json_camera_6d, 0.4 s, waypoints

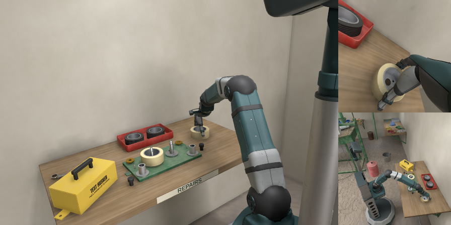R 164 95 1340, 7 94 34, -17 -32 93, 96, tips 15 -13 122, 21 106 124, 4 101 125. Base. Camera 1434, -7 -94 -34
{"arm": {"position": [0.164, 0.095, 1.340], "rotation": [-0.984, 0.119, -0.133, -0.165, -0.321, 0.932], "gripper": 0.096, "thumb": [0.015, -0.013, 0.122], "index": [0.021, 0.106, 0.124], "middle": [0.004, 0.101, 0.125]}, "base": [0.000, 0.000, 0.000]}

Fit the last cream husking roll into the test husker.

{"arm": {"position": [0.165, 0.096, 1.341], "rotation": [-0.984, 0.119, -0.133, -0.165, -0.320, 0.933], "gripper": 0.076, "thumb": [0.015, 0.018, 0.128], "index": [0.020, 0.087, 0.128], "middle": [0.004, 0.089, 0.126]}, "base": [0.000, 0.000, 0.000]}
